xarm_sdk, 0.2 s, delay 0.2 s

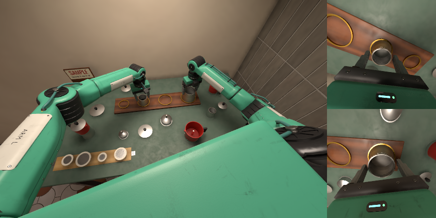R 605 -405 88, 0 0 -100, 1 -100 0, 88. L 678 -93 72, 0 -1 -100, 0 100 -1, 70. Base. Camera 124 -29 715, 53 -20 -82, -36 -93 0
right.set_servo_cartesian([605.5, -405.2, 87.6, -179.8, -0.1, 0.6])
right.set_gripper_position(683)
left.set_servo_cartesian([678.0, -92.7, 71.9, -179.6, -0.2, -179.9])
left.set_gripper_position(538)
base.move(0.0, 0.0, 0.0)

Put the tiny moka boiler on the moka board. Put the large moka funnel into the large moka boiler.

right.set_servo_cartesian([604.9, -405.4, 96.2, -179.8, -0.2, 0.6])
left.set_servo_cartesian([678.1, -93.4, 78.2, -179.6, -0.1, -179.9])
base.move(0.0, 0.2, 0.0)
